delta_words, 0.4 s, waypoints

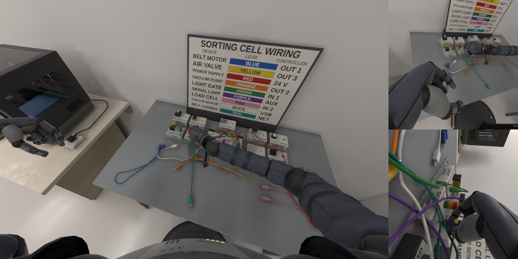R 22 627 492, 19 59 79, -95 -9 30, 0, tips 14 37 124, 17 58 126, 6 45 64, -10 43 56, -22 41 51. L -412 342 215, 64 65 -41, -35 -23 -91, 15, tips 15 -25 124, 15 -68 125, 6 -43 74, -10 -40 66, -21 -40 59. Base. Head 0 50. Camera 1496, 0 77 64, 100 0 0

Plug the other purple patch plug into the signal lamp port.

R right 4 down 16 near 1 tipaway 0t504523490i504475489m500500500r500500500l500500499 L right 0 tipaway 0 open 1t500500500i500500500m500500500r500500500l499500499 B500500500
